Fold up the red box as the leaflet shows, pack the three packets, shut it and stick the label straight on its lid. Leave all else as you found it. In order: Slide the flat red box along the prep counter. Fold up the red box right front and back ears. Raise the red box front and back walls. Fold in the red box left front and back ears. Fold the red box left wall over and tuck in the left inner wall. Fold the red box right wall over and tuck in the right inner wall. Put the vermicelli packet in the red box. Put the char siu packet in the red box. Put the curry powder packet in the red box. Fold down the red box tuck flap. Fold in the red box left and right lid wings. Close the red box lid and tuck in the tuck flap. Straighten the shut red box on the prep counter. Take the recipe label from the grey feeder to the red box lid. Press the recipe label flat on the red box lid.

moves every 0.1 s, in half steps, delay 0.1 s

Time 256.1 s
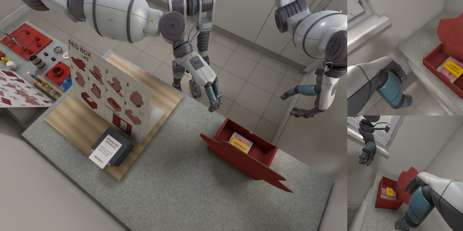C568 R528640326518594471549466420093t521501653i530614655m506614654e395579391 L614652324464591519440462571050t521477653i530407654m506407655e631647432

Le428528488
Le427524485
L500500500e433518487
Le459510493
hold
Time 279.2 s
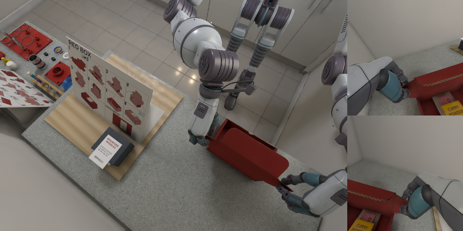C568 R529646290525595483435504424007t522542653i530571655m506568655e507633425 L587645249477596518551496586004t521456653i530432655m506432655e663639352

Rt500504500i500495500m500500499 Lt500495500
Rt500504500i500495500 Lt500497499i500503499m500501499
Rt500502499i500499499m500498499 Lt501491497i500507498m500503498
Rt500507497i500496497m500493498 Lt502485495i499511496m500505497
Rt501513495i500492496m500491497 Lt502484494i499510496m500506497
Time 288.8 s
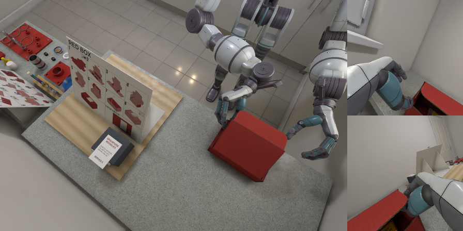C568 R553664308480547414404472507000t526547653i530571656m506560652e533664450 L614658285426549453463528588060t521482653i530402655m506402654e707671425

Le456516521
Le442520527
L498500499e436518528
Le434516527
Le433516526
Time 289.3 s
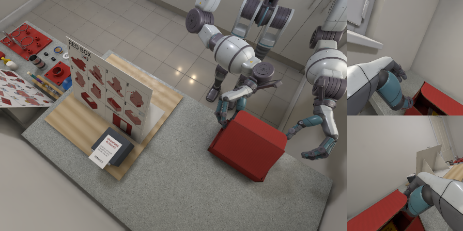C568 R553664308480547414404472507000t526547653i530571656m506560652e533664450 L614658285426549453463528588060t521482653i530402655m506402654e693676432

Le433514526
Le433510522
hold
hold
L501502498
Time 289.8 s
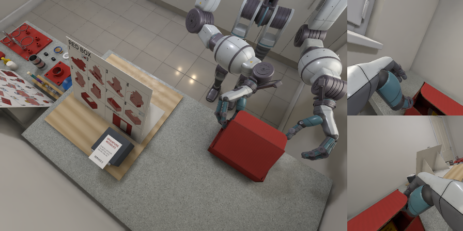C568 R553664308480547414404472507000t526547653i530571656m506560652e533664450 L614658285426549453463528588060t521482653i530402655m506402654e681678436

hold
hold
L501478498500506486500e536494469
L504458498502512472500e569486436
L501450496504516466500e573480417
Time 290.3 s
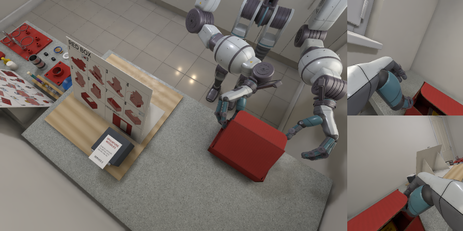C568 R553665308480547414404472507000t526547653i530571656m506560652e533664450 L614655285429554455467530589060t521482653i530402655m506402654e688677430

L492458497507518466500
L485456497505518465500
L482460497505518465500
L476464500507516466500
L468470504507516466500
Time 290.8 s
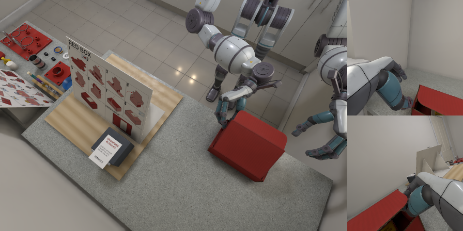C568 R553665308480547414404472507000t526547653i530571656m506560652e533664450 L612645285443576468491533594060t521482653i530402655m506402654e700669406

L454476509507518466500
L444484514506518467500
L439488518506518467500
L436490518507516466500
L433490519507516466500
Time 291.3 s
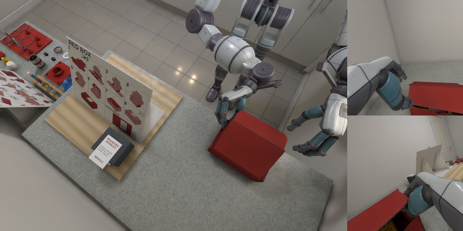C568 R553665308480547414404472507000t526547653i530571656m506560652e533664450 L600641289465591479514527595060t521482653i530402655m506402654e695662385

L430496519506518467500
L422508524506518467500
Rt500516494m500499500 L419518524506516467500
L435528520504512476500
L458534512502508487500
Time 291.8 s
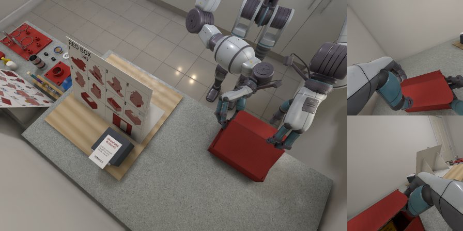C568 R553665308480547414404472507000t526547653i530571656m506560652e534664450 L582643295492599487534515593060t521482653i530402655m506402654e680655371

L479536505502504494500
L491528499
L497516498
hold
Lt501500500
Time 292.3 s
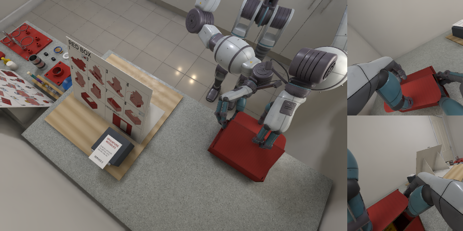C568 R553665308480547414404472507000t526547653i530571656m506560653e533664450 L578649296496599488537512592060t520482653i530402655m506402654e678656371

Rt499510496i500490496m500501500
Rt499508497i500493497 Lt502500500
Rt500503499i500497499m500501500
Rt500500501i500500501
Rt500499500 Lt502499500
Ri499500500m500501500 Lt503499500
Rt500499499i500500499
Rt500497500i500503499m500503500
Rt498492500i500507499m500509501 Lt502499501
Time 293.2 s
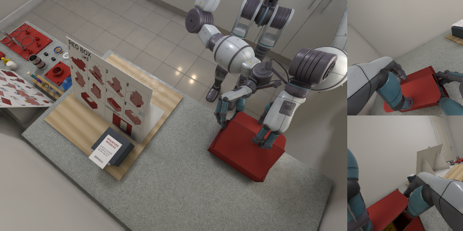C568 R553665308480547414404472506003t526545652i530573656m506562653e533664450 L578649296496599489537512592060t521482653i530402655m506402654e678656371

Rt496491500i500506498m500512501
Rt495491500i500502499m500510501
Rt496493501i500499500m500507501 Lt502500500
R495500504t497492501i500502501m500507501
R491502509t499495500i500503500m500506500 L500502500t501500500
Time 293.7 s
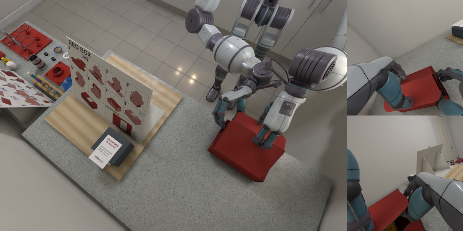C568 R554665308481548414404472506024t521533653i530578655m506576654e533664450 L578649296496599488537512592060t522482654i530402655m506402654e678656371

R499504519t501499500m500504500
R509504529t501503500e496504517
R514500542t501504500e493506527 Lt499500500
R512492555t501504500e490506539
R494480571503498500500e471504555
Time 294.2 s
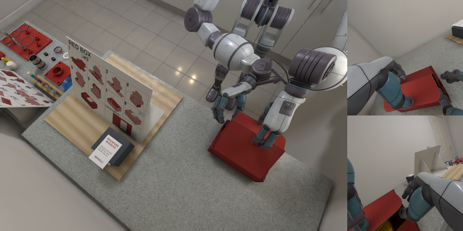C568 R555665315481548414404472506028t521533653i530581655m506581654e531665457 L578650295496599488537512592060t523482654i530402655m506402654e678656372

R469466579507494497500t500502500i500498500m500499500e447494565
R451472556515486493500t500501500i500499500m500501500e428480557 Lt499501499
R443480521521478491500t501508499i500495499m500498500e421466540
R443492497525474488500t500501500i500499500m500499500e419460524
R449498489526472487500t500503500i500498500m500499500e424456515
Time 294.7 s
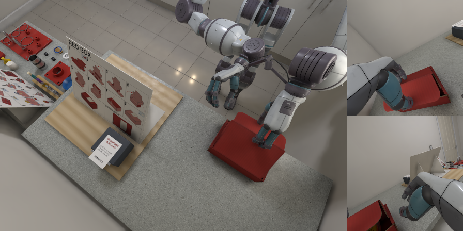C568 R546659329493558419403477492020t522538653i530578654m506580654e514659469 L578649296496599488537513592061t521483653i530402655m506402654e678656372

R450500487526472487500t500511497i500492498m500496499e425452509
R450496484525474488500t499500500i500499500m500500501e427448503
R452498481525472488500i500502501m500499501e432444496 Lt500499500
R455500473524470490500e436444490
R460502460522468496500t500497501e443444477 Lt500499501
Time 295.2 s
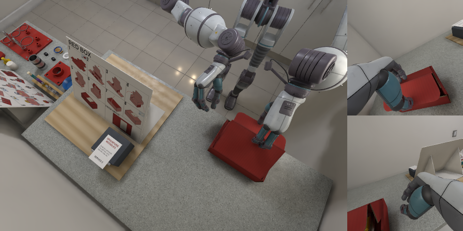C568 R534660325518575436407493464018t521539653i530577655m506578655e496646469 L578649296496599488537512592061t521483653i530402655m506402654e678656372

R469508447520466499500e455446463
R480508432515464503500e467450450
R486508422511464508500e478454441
R490512417510464510500e487458432
R491510415509464509500e492456428
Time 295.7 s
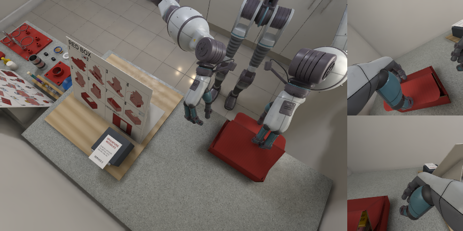C568 R529663310533584456422498437020t521537653i530578655m506578655e488634455 L578650296496599488537512592060t521482654i530402655m506401654e678656372

R491510415508464510500e497456424
R494510415508464510500e502454421
R494512415509464511500
R497512414508464510500
R502512418506462509500
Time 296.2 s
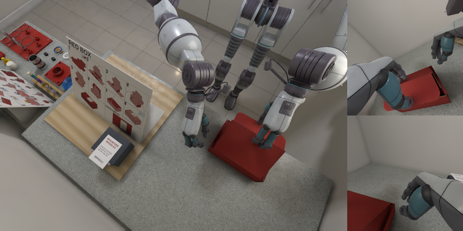C568 R527666289537590475447498415020t521538653i530578655m506578655e489621434 L578650296496599488537512592060t521482654i530402655m506401654e678656372

R511516422504462505500 Lt500500499
R528516429502462501500
R545520436497464498500
R561522445495464494500
R569522453494464491500
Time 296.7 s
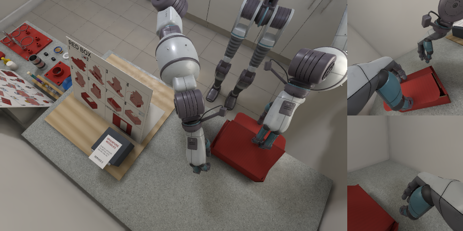C568 R534670271541590490479499402020t521538653i530578655m506578655e501616414 L578650296496599488537512592060t521482653i530402655m506401654e678656372

R574522457492464490500
R573522459492466490500
R565520470494472491500 Lt500500501m500501501
R556514483496480492500
R540508499498490496500
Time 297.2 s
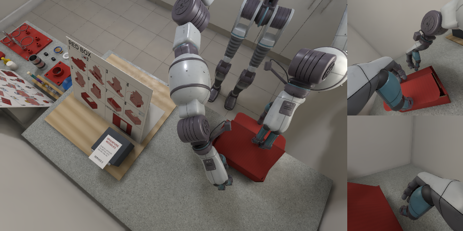C568 R552675262551586500508495400020t521538653i530578655m506578655e521616399 L578650295496599488537512592061t521483653i530402655m506401655e678656372

R529504508e497504505 L500504500497500500500t500499500
R511502508e489502509 L497510498487498505500
L496516495473496510500
L494522491469498513500m500500499
L491524489476500510500e529516532
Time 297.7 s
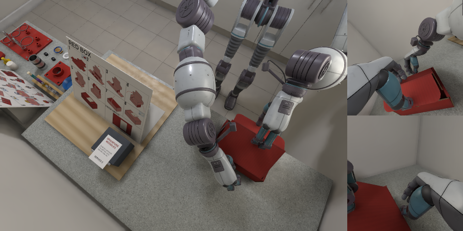C568 R557676263552585501511494401019t521539653i530578655m506578655e521617400 L577651294492597476535525590061t521483653i530402655m506402655e683660378

L487526484487500505500e511506512
Rt502498500 L486522478496500502500t501498500
L490518483
L496508492500500500500
hold
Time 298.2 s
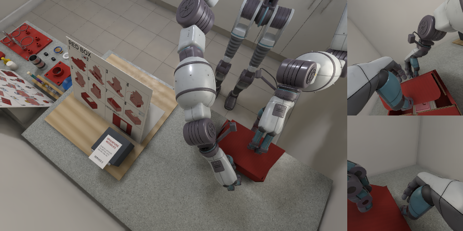C568 R557676263552585501511494401018t522539653i530578655m506578655e521617400 L574656290489595469534533588061t521483653i530402655m506402654e684660378

Rt501497501
Lt500497499
Rt501496501 L498508499501500498500
L501520498507500497500t500497500
L501526498507500497500
